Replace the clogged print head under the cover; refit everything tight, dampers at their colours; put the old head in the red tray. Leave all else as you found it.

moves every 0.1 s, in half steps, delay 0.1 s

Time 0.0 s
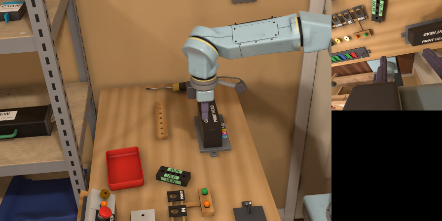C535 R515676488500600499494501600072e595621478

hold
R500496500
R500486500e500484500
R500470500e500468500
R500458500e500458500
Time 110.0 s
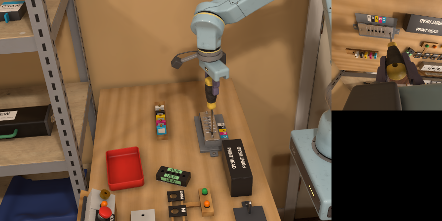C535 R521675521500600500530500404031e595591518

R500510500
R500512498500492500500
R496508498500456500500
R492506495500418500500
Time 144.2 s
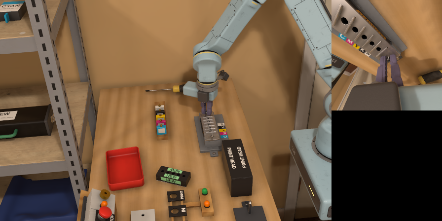C535 R520716549500600501403500525008e575605554

R500500504498386500500
R498500502500394500500
R498498500500430500500
R498496500500474500500
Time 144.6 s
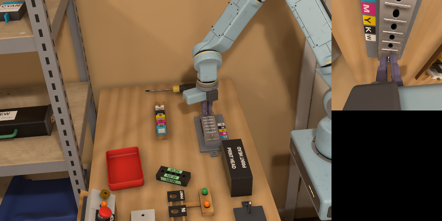C535 R520716549500600500415500447008e577608561

hold
R500500500500500500500
hold
hold
R498476502
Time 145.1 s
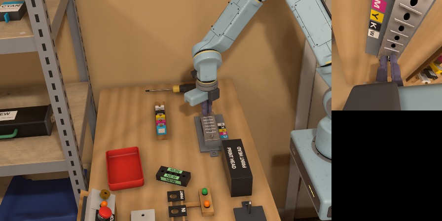C535 R520716549500600500418500443008e577608561

R490454507500504500500
R465462522500516500500
R436486540500528500500
R419500551500534500500
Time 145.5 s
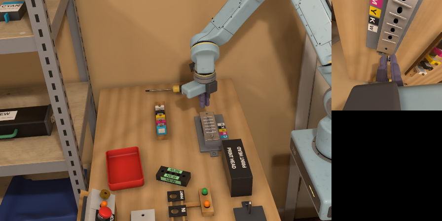C535 R515709553500600500413500450008e577608561

R419502551500536500500
R417502551500536500500
R419502551502536500500
R423504549502536500500
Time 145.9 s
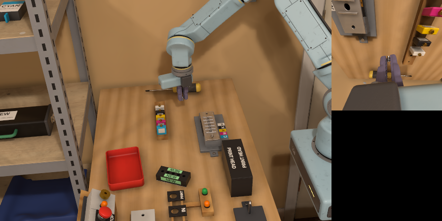C535 R497709564501600499403500475008e565618565

R429510545502534502500
R444524538500522502500
R460536529
R477538517
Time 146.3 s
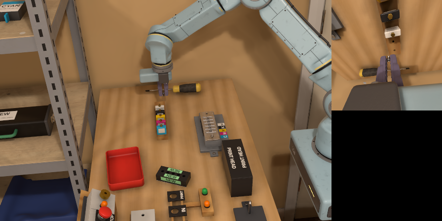C535 R484712573500600500400500495008e556628567

R490530507
R498516502
hold
hold
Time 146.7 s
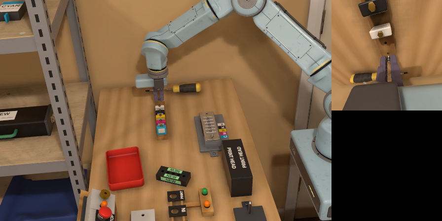C535 R481718575500600500400500495008e554630568

hold
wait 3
R500506500
R500510500
R500512500
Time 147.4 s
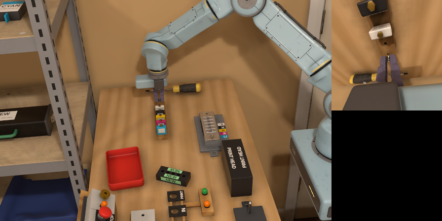C535 R481719575500600500400500495008e553631568

R500512500
R500510498
R500508496
R500508498
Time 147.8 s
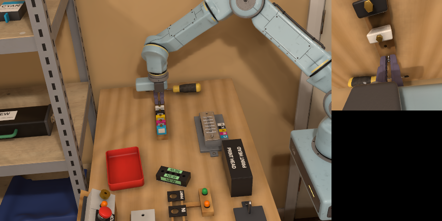C535 R481721574500600500400500495008e553632569

R500508500
R500506500
hold
hold
R502502500500500500510
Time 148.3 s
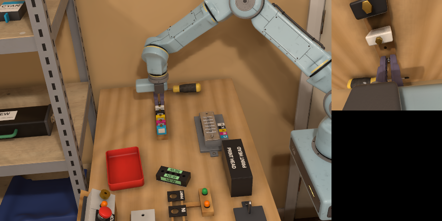C535 R481722574500600500400500495008e552632569

R502502500500500500508
hold
hold
hold
R504500500
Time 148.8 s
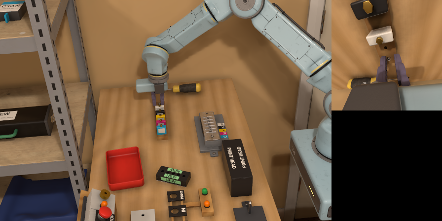C535 R481722574500600500400500495016e553632569

R506482500
R506452498e518476497
R511442485500522500500e516458473
R522458469500562500500e508444435
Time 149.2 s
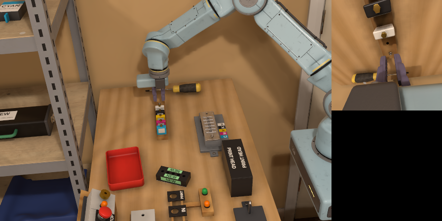C535 R484713572500600500400500508016e556627566

R527470456502590500500e507444425
R531474452502598500500e514450435
R533478452500598500500
R535482450500600500500
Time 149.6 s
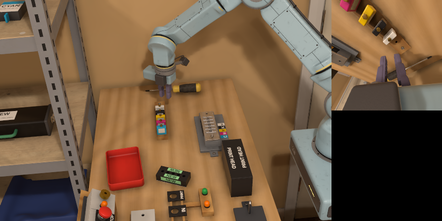C535 R491708561500600500431500573016e558615552

R535486452500598500500
R533492454500600500500
R531494454500600500500
R531496454500598500500
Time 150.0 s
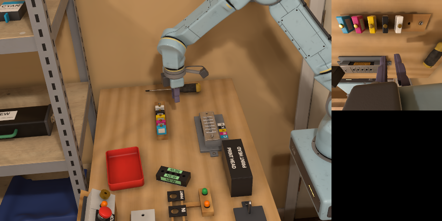C535 R497706552500600500490500599016e562608540

R533498454500600500500
R533498456500598500500
R531500456500598500500
R531500456500598500500
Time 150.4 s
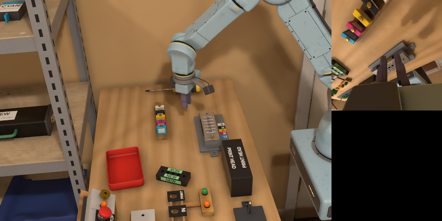C535 R504706542500600500561500579016e566604528

R531502458500598500500
R529502458500600500500
R528504460500602500500
R526504464500602500500
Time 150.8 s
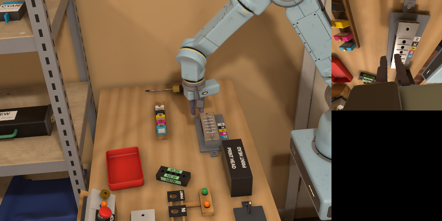C535 R511707533500600500599500516016e569601518

R526506466500604500500
R526506466500604500500e512496465
R524506466500602500500
R524506466500604502500
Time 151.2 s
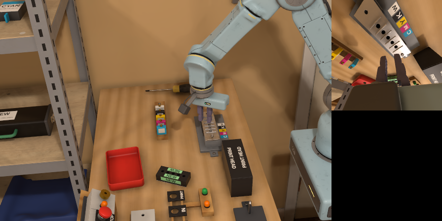C535 R516708526500600500581500441016e572600509

R522508469500598502500
R518508475500588500500
R513508483500558500500
R507508490
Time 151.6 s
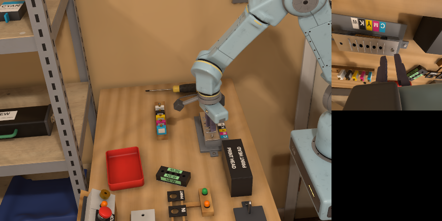C535 R520710520500600500532500405016e573600501

R504506498500504500500
hold
hold
hold
hold
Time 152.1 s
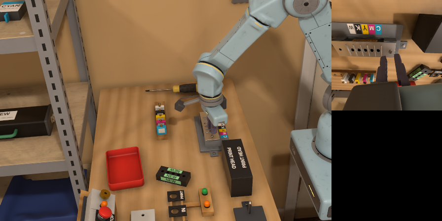C535 R521710520500600500531500405016e573600501

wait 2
R500514498
R500526498
R500528498
R500520500500500500497
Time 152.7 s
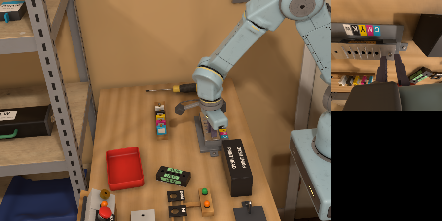C535 R521715519500600500531500405016e570602501

R502512496
R502504494
R502504496
R500506500
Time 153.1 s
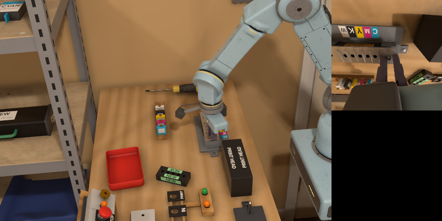C535 R521717519500600500531500405013e569603500

hold
R500502500
R500502500500500500487
hold
hold
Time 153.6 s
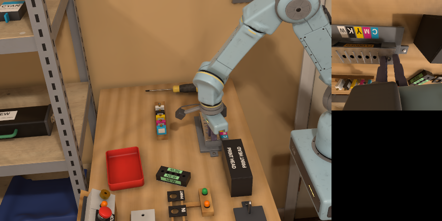C535 R521717519500600500531500405011e569603500

hold
R500502500
hold
hold
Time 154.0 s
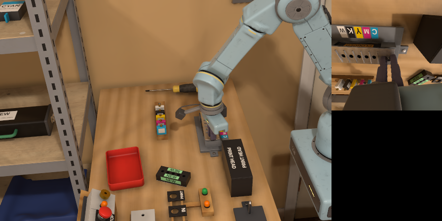C535 R521717519500600500531500405008e569603500

hold
hold
R500500500500492500500
R500500500500452500500
R498500498500408500500
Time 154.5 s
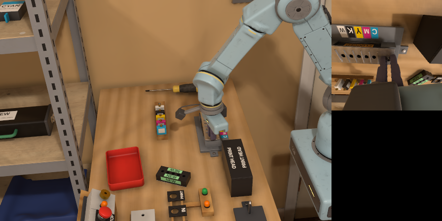C535 R521717519500600500537500407008e569603502

R498500498500386498500
R498500496500384498500
R500498496500382498500
R500498496500380498500
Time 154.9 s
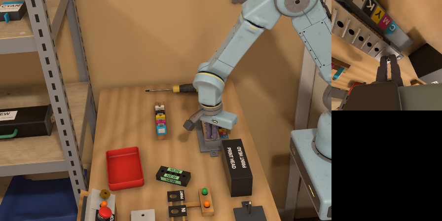C535 R520717518500600500594500466008e569601509

R500498496500384498500
R502498496498384498500
R502498496498382498500
R502498496500382500500
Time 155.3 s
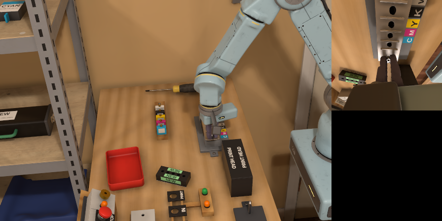C535 R521717517500600500586500551008e569601517

R504498498500384500500
R504498498500384500500
R504498498500382500500
R504498498500384500500e503502540
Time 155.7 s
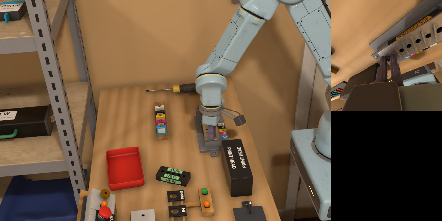C535 R521717517500600500504500600008e570601523

R504498500498382500500
R502498500498386500500
R502498500498384500500
R502498500498380500500
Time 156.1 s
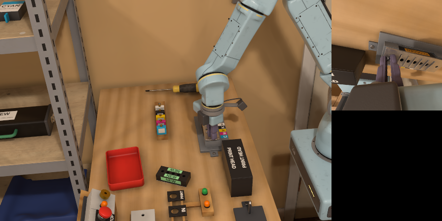C535 R522717517500600500433500574008e570602532

R502498500498384500500
R500498500498384500500
R500500502498384500500
R498500500498386502500
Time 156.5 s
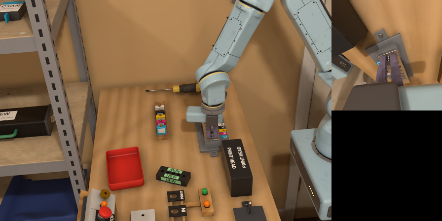C535 R522716518501600500400501494008e570604541

R498500500498386502500
R498500500500392500500
R498498498500432500500
R500498498498474500500
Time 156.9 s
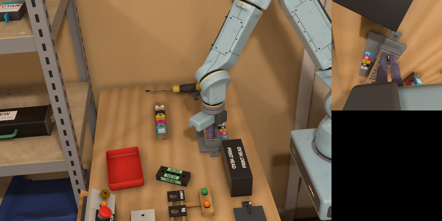C535 R522716519500600501435501424008e570606547

hold
R500500500
hold
hold
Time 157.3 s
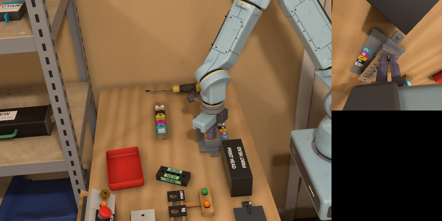C535 R522716518500600500439500421008e570606548

R498476502
R493456508500504500500
R476464530500516500500
R457486553500530498500
